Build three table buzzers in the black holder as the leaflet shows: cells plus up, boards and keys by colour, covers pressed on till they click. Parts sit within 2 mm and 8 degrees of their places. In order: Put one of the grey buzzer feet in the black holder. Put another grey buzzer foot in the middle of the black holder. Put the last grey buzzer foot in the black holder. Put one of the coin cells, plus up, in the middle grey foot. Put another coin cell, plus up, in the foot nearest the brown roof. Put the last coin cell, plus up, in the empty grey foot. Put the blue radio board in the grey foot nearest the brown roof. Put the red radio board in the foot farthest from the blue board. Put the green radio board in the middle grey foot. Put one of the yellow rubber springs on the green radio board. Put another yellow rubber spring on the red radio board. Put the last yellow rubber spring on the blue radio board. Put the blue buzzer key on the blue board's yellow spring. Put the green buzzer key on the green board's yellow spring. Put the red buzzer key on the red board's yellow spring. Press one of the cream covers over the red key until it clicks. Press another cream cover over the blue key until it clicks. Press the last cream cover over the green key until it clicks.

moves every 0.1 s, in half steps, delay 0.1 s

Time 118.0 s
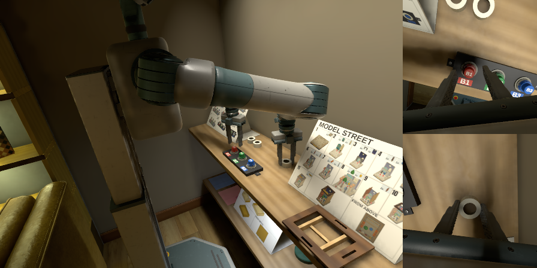C524 R580662484500600500600500504048e568557408 L526648527500600500573500431061e472563590

L634496560500462500500
L634514562500460500500
L622532557500460498500
L595544544500464498500
L560548528502468498500
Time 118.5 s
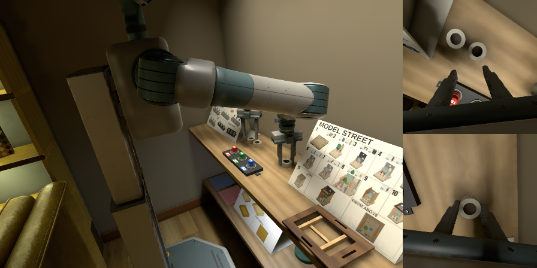C524 R581662484500600500600500504048e568557407 L550648538499600500587500452061e482563585

L531540514502478498500
L512526505
L504512502502494498500
hold
hold
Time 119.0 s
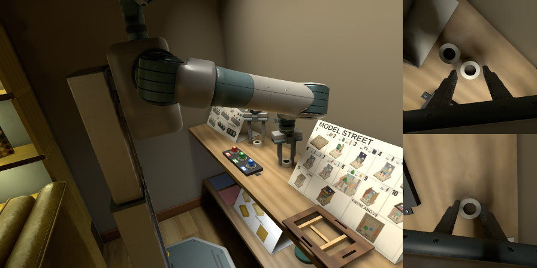C524 R581662484500600500600500504048e568557407 L558655542500600500594500465061e486566581

hold
hold
L498510496
L498522496
L498532496
L498532498
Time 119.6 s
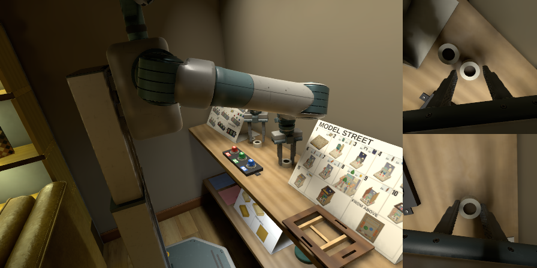C524 R581662484500600500600500504048e568557407 L559657542500600500594500465061e486567581

L498524498
L500514498
L500506498
hold
hold
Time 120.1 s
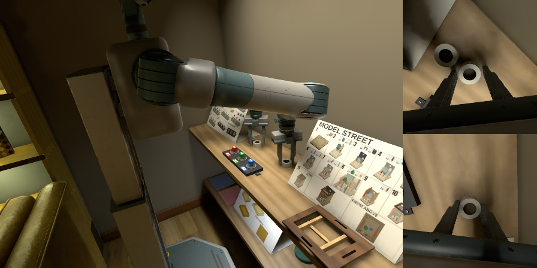C524 R581662484500600500600500504048e568557407 L559662542500600500594500466061e486569580

L498498498500500500476
hold
hold
hold
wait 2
L498480498
